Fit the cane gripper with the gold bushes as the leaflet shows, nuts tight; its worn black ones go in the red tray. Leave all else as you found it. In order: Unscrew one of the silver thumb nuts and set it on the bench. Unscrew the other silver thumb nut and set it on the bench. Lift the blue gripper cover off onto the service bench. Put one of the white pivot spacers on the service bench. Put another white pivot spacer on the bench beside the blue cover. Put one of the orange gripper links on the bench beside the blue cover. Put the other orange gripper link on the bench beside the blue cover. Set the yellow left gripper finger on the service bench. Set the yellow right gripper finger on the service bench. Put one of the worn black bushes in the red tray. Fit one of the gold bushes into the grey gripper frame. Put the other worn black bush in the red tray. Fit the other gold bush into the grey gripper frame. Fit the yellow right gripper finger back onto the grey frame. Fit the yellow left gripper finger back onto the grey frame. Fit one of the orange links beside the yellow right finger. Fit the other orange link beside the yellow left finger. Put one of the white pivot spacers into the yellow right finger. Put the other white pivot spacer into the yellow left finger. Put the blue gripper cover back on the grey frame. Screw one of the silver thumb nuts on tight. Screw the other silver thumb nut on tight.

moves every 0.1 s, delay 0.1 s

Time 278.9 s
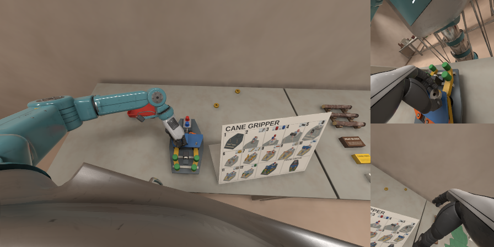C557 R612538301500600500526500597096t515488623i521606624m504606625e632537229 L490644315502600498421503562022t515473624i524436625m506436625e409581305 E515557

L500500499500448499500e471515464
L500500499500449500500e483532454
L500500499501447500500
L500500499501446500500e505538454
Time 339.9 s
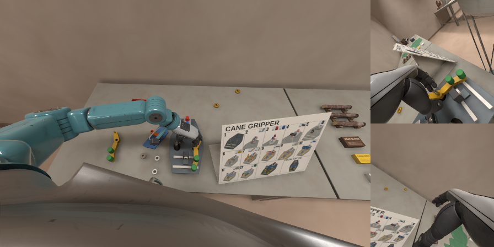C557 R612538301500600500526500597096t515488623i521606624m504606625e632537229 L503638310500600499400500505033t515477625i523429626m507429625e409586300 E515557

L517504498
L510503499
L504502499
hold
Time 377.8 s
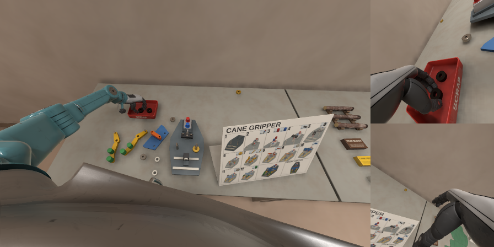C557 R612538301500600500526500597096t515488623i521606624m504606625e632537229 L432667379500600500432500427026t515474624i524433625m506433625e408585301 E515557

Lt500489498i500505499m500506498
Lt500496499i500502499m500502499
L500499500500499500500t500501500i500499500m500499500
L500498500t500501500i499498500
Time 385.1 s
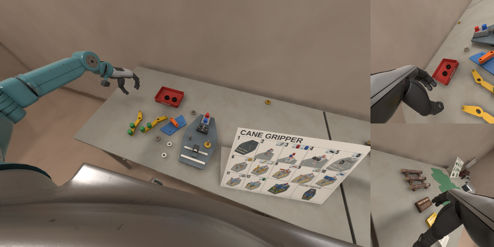C557 R695636262500600500600500509096t515488623i524605624m506606625e632552209 L432627379500600500432500427040t515480624i524426625m506426625e388565297 E515557

B487469578
B487468580
B487468581
B487468581
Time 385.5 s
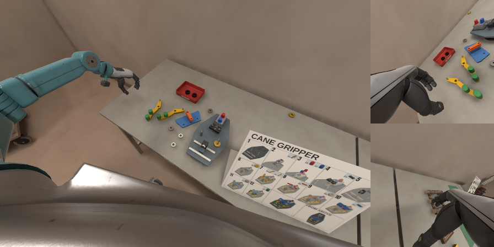C557 R695636262500600500600500509096t515488623i524605624m506606625e632552209 L432626379500600500432500427040t515480624i524426625m506426625e389565297 E515557

B487468581
B487468580
B488469577
B488470574
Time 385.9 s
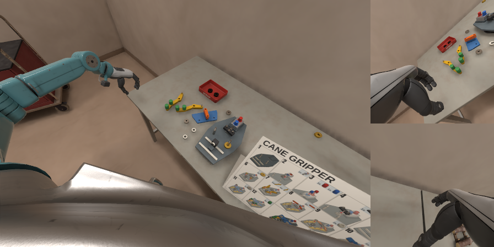C557 R695636262500600500600500509096t515488623i524605624m506606625e632552209 L432626379500600500432500427040t515480624i524426625m506426625e388565297 E515557

B488472571
B489474566
B490476561
B490478556
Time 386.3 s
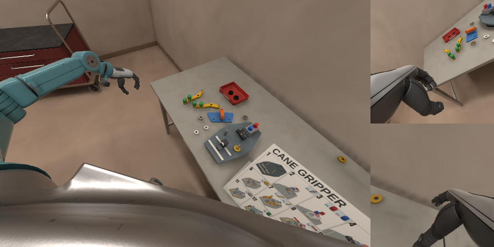C557 R695636262500600500600500509096t515488623i524605624m506606625e632552209 L432626379500600500432500427040t515480624i524426625m506426625e388565297 E515557

B491480550
B493483543
B494486536
B495489528
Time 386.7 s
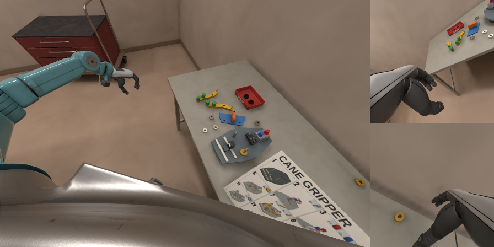C557 R695636262500600500600500509096t515488623i524605624m506606625e632552209 L432626379500600500432500427040t515480624i524426625m506426625e388565298 E515557

B496492520
B497495513
hold
hold
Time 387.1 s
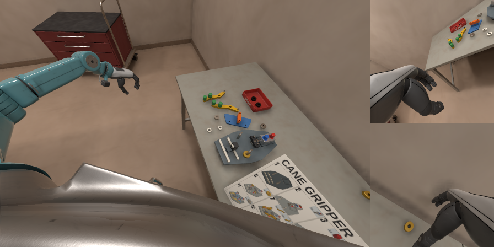C557 R695636262500600500600500509096t515488623i524605624m506606625e632552209 L432626379500600500432500427040t515480624i524426625m506426625e388565297 E515557

hold
hold
hold
E498500
E482500
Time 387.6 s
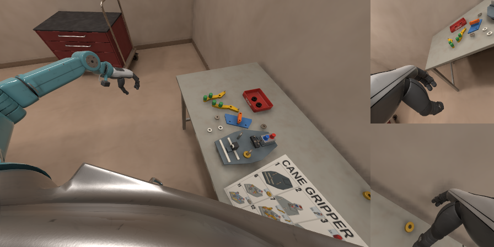C557 R695636262500600501600500509096t515488623i524605624m506606625e632552209 L432626379500600500432500427040t515480624i524426625m506426625e388565297 E515557

E454500
E420500
E392500
E376500
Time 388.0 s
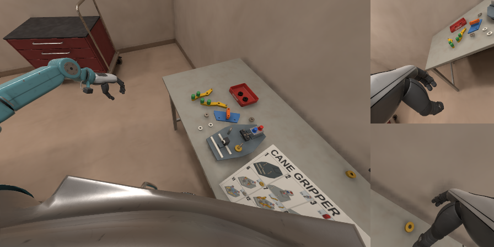C557 R688636294500600500597500525096t515488623i524605624m506606625e634552231 L409626366500600500445500416040t515480624i524426625m506426625e379565278 E506557

E375500
E391500
E420500
hold
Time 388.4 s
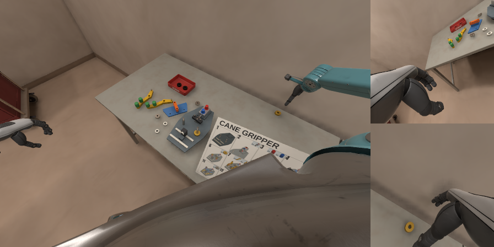C557 R639636373500600500575500566096t515488623i524605624m506606625e620552292 L358626310500600500489500401040t515480624i524426625m506426625e372565219 E479557

hold
hold
hold
hold
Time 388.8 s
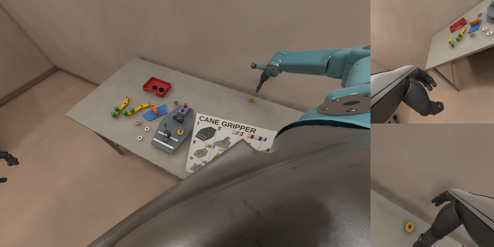C557 R606636399500600500559500580096t515488623i524605624m506606625e605552316 L345627278500600500510500401040t515480624i524426625m506426625e377565192 E467557

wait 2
R500510500t500504501i500493501m500496500
R501523501t500509501i500487501m500490500
R501537502t500512501i500486501m500488500
R502544502500501499500t500513500i500489500m500488500
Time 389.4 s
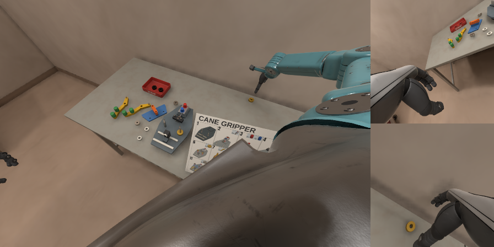C557 R606641399499600500559500581092t515492624i524598626m506602625e603555318 L345626278500600500510500401040t515480624i524426625m506426625e377565192 E466557

R501540501t500512500i500489500m500488500
R501530501t500512500i500489500m500488500
R501519501t500511500i500496500m500488500
R501511501t500505500i500495500m500495500
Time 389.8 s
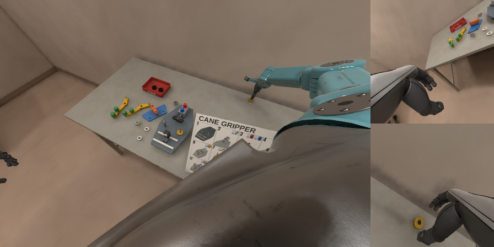C557 R607657400500600500560500580061t515508624i524583626m506586625e596566321 L345627278500600500510500401040t515480624i524426625m506426625e377565192 E466557

R501505501t500503500m500496500
Rt500503500i500498500
Rt501518498i499491499m500490498
Rt500502500i500498500m500498500
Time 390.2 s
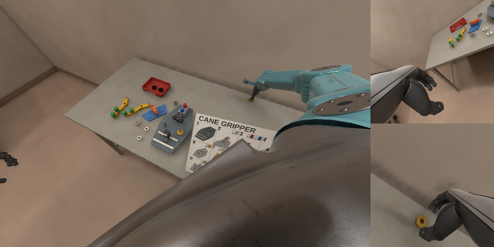C557 R607660400500600500560500580050t515514624i524578626m506579625e593569321 L345626278500600500510500401040t515480624i524426625m506426625e377565192 E466557

Ri500501500m500501500
R500504501
R501511502
R501516502t500498500
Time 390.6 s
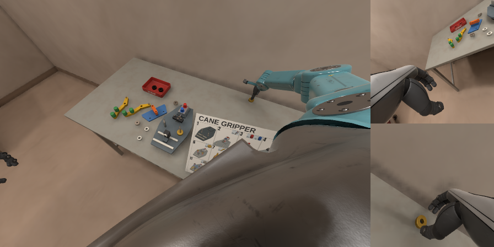C557 R607660400500600500560500580044t515517624i523577626m506577625e593569321 L345626278500600500510500401040t515480624i524426625m506426625e377565192 E466557

R501517501
R501514501
R501510500
R500506500
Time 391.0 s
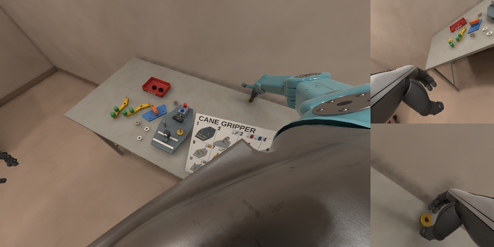C557 R608667401500600500560500580046t515516624i523577626m506577625e586576322 L345627278500600500510500401040t515480624i524426625m506426625e377565192 E466557

hold
hold
hold
Rt500505500i500495500m500495500
hold
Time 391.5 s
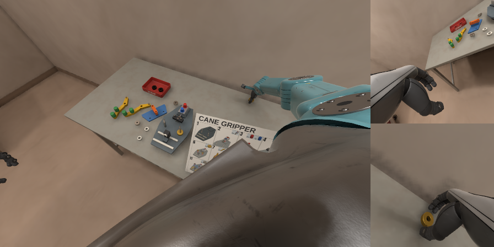C557 R608668401500600500560500580046t515516624i523577626m506577625e584578323 L345626278500600500510500401040t515480624i524426625m506426625e377565192 E466557

Rt500505500i500495500
Rt500504500i500495500m500496500
Rt500504500i500495500m500496500
Rt500504500i500495500m500496500
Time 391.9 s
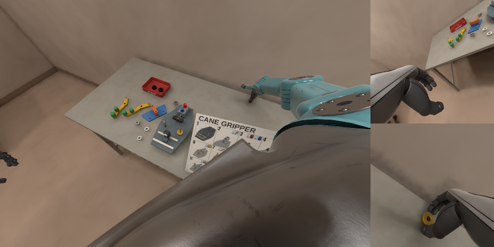C557 R608668401500600500560500580035t515521624i523571626m506572625e584578323 L345627278500600500510500401040t515480624i524426625m506426625e377565192 E466557

Rt500505500i500495500m500496500
Rt499500500i500494500m500496500
Rt500499500i500499500m500496501
Rm500495500
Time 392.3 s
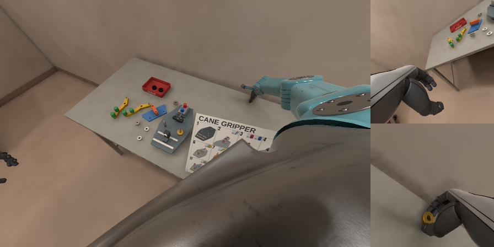C557 R608668401500600500560500580028t515523625i524567626m506567625e584578323 L345627278500600500510500401040t515480624i524426625m506426625e377565192 E466557

Rm500495500
Rt500507499i500495499m500499499
Rt501513497i499492498m500497498
Rt501519496i499491498m500494497
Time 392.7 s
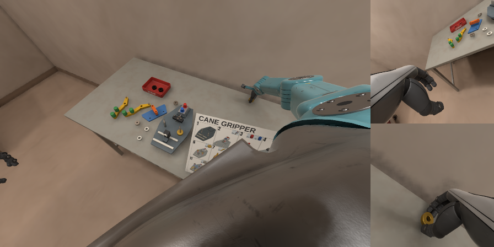C557 R608668401500600500560500580028t515521625i524566626m506564626e584578323 L345627278500600500510500401040t515480624i524426625m506426625e377565192 E466557

R500495500t501515497i499492498
R500485500t501512497i499493498m500495498
R494477499500497500500
R484474495500493500500
